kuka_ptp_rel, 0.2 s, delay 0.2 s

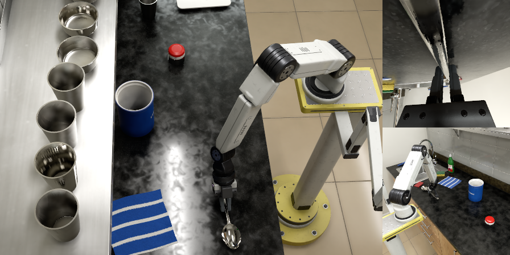R joints -33 53 108 88 31 -145, 443 333 19, -6 58 -81, -99 -10 0, 9. Camera 639 956 1476, -6 -53 -84, -100 6 4

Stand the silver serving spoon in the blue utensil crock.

PTP_REL {A1 0.72, A2 -2.25, A3 0.81, A4 -2.94, A5 0.40, A6 2.66}
GRIP(0.0)
